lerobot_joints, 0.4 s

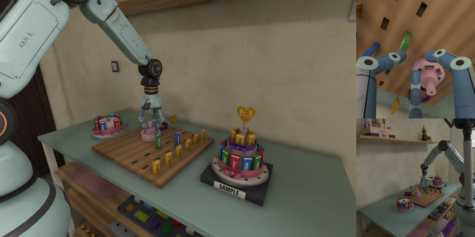R joints 6 28 103 1 45 -95, 486 -53 982, -1 1 -100, 4 100 1, 34, tips 0 -25 146, 21 12 146, -22 12 147. Torso joints 311. Base. Camera -73 -555 1286, 79 51 -34, 55 -84 0
{"j1.pos": 6.3, "j2.pos": 27.6, "j3.pos": 103.2, "j4.pos": 1.3, "j5.pos": 44.7, "j6.pos": -95.0, "grip.pos": 24, "thumb_x.pos": 0.0, "thumb_y.pos": -25.1, "thumb_z.pos": 146.5, "index_x.pos": 21.3, "index_y.pos": 12.1, "index_z.pos": 146.5, "middle_x.pos": -21.6, "middle_y.pos": 12.5, "middle_z.pos": 146.6, "t1.pos": 311.4, "forward.pos": 0.0, "left.pos": 0.0, "turn_left.pos": 0.0}

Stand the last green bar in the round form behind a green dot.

{"j1.pos": 8.7, "j2.pos": 27.7, "j3.pos": 103.0, "j4.pos": 1.1, "j5.pos": 44.4, "j6.pos": -96.7, "grip.pos": 24, "thumb_x.pos": 0.0, "thumb_y.pos": -25.2, "thumb_z.pos": 146.4, "index_x.pos": 20.7, "index_y.pos": 11.5, "index_z.pos": 146.8, "middle_x.pos": -21.7, "middle_y.pos": 12.0, "middle_z.pos": 146.9, "t1.pos": 311.4, "forward.pos": 0.0, "left.pos": 0.0, "turn_left.pos": 0.0}
